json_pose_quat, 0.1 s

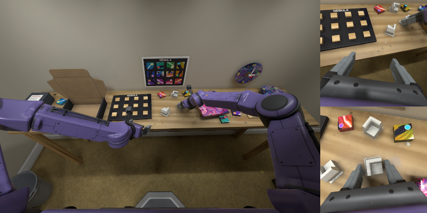R 690 -157 28, 50 27 -82, 46 -89 0, 58. L 472 106 116, 64 -22 -73, -33 -94 0, 94. Base. Head 0 50. Camera 128 0 680, 64 0 -77, 0 -100 0
{"right": {"position": [0.690, -0.157, 0.028], "rotation": [0.073, -0.927, -0.228, -0.290], "gripper": 0.058}, "left": {"position": [0.472, 0.106, 0.116], "rotation": [0.060, 0.918, -0.155, 0.360], "gripper": 0.094}, "base": [0.000, 0.000, 0.000], "head": [-0.002, 0.873]}

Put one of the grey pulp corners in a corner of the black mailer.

{"right": {"position": [0.694, -0.156, 0.023], "rotation": [0.072, -0.926, -0.228, -0.291]}}
